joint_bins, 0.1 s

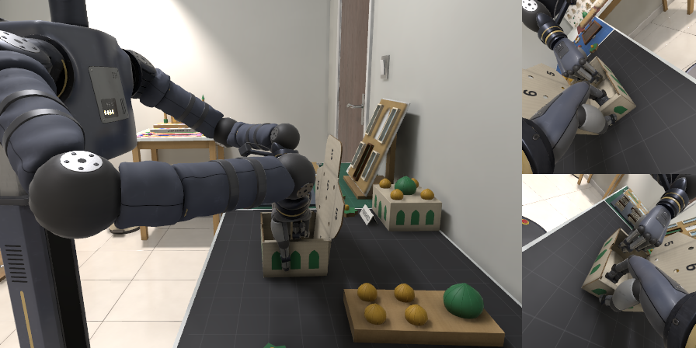R joints 57 40 -72 90 96 -62 -60, 493 -106 34, 4 2 -100, -12 99 2, 17, tips 14 25 125, 22 57 124, 6 57 123, -10 43 52, -22 42 51. L joints 48 33 -62 97 79 -63 -39, 477 41 42, 3 -3 -100, -5 100 -4, 3, tips 16 -38 123, 23 -57 123, 7 -56 122, -10 -44 55, -22 -41 51. Torso joints 677. Base. Camera 532 -797 378, -12 96 -24, 99 11 -2

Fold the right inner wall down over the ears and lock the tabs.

128 128 128 128 128 128 128 4 128 128 128 128 128 128 128 128 128 128 128 128 128 128 128 128 128 128 128 128 128 128 0 128 128 128 128 128 128 128 128 128 128 128 128 128 128 128 128 128 128 128
